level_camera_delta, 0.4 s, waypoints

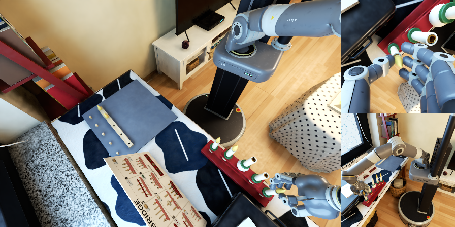R 379 647 37, -15 98 15, -2 -15 99, 13, tips 0 -18 176, 30 14 177, 0 18 179, -30 13 177. Base. Camera 831, -4 87 50, 100 4 0

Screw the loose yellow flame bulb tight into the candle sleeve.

R500500500507449492504t500498500i500502500m500502500r500502500 B500500500
